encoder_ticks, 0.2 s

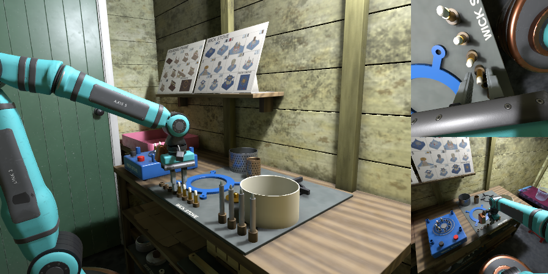R joints 13 -15 130 0 64 -93, 458 -88 48, 0 0 -100, -98 18 0, 26. Camera 25 -885 391, 56 81 -18, 82 -58 -4
2191,1878,3531,2049,2782,995,26

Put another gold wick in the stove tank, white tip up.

2190,1878,3531,2049,2782,997,8
